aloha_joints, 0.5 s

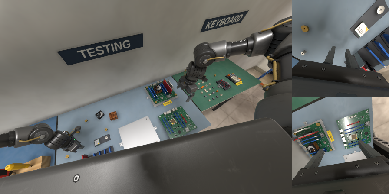R joints 103 48 -124 118 -65 -4 59, 441 -338 272, 0 0 -100, -99 -13 0, 110. L joints 65 62 -123 112 -40 -29 -98, 297 412 67, 0 0 -100, -74 -67 0, 32. Torso joints 931. Base. Camera 118 -13 814, 53 -11 -84, -20 -98 0
[1.131, 1.078, -2.143, 1.947, -0.691, -0.501, -1.709, 0.29, 1.792, 0.832, -2.161, 2.061, -1.129, -0.064, 1.038, 1.00, 0.931, 0.000, 0.000, 0.000]

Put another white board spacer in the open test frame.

[1.150, 1.165, -2.117, 1.587, -0.637, -0.174, -2.019, 0.29, 1.792, 0.833, -2.161, 2.059, -1.129, -0.063, 1.036, 1.00, 0.931, 0.000, 0.000, 0.001]
